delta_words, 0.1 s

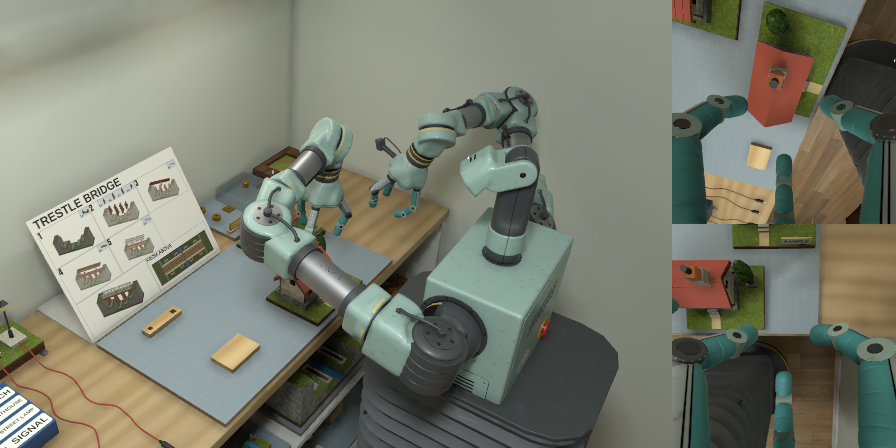R 167 900 1386, -36 91 20, 85 23 47, 56, tips 0 -36 146, 31 18 146, -31 18 146. L 6 924 1291, -8 100 5, 98 7 21, 76, tips 0 46 147, 40 -23 147, -40 -23 146. Base. Camera 1134, 3 57 82, 100 -5 0

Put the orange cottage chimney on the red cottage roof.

R left 1 near 1 tipaway 0t500499500i500500500m500500500 L up 11 near 41 tipaway 0 open 3t500501500i502499500m498499500 B500500500
